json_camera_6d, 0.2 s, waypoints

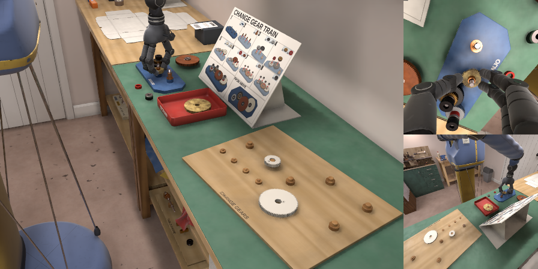R -167 -260 1625, -1 84 55, -68 40 -62, 33, tips 0 -28 176, 15 28 177, -15 28 177. Base. Camera 1571, 1 -84 -54
{"arm": {"position": [-0.167, -0.260, 1.625], "rotation": [0.737, 0.378, -0.560, -0.676, 0.397, -0.621], "gripper": 0.033, "thumb": [0.000, -0.028, 0.176], "index": [0.015, 0.028, 0.177], "middle": [-0.015, 0.028, 0.177]}, "base": [0.000, 0.000, 0.000]}

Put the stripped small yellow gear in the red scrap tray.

{"arm": {"position": [-0.167, -0.269, 1.619], "rotation": [0.737, 0.382, -0.558, -0.676, 0.392, -0.624], "gripper": 0.019, "thumb": [0.000, -0.017, 0.172], "index": [0.015, 0.018, 0.175], "middle": [-0.015, 0.018, 0.175]}, "base": [0.000, 0.000, 0.000]}
